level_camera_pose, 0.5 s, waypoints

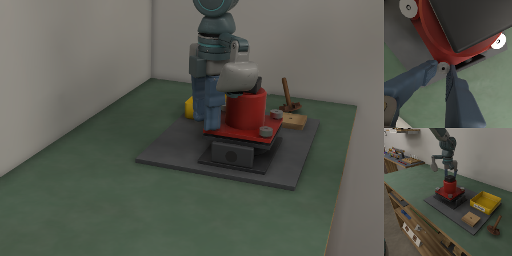R 53 398 1066, 1 100 0, 47 -1 -88, 24. Camera 488, 1 36 93, 100 -4 0
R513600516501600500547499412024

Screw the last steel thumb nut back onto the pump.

R511599517501600500474500404034
